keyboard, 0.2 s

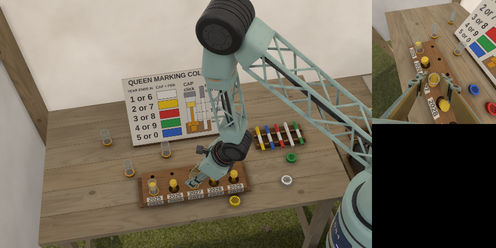R -56 1442 922, -45 87 20, 39 0 92, 42. Base. Camera 1540, -5 77 64, 100 6 0

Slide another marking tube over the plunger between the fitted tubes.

> r10 z14
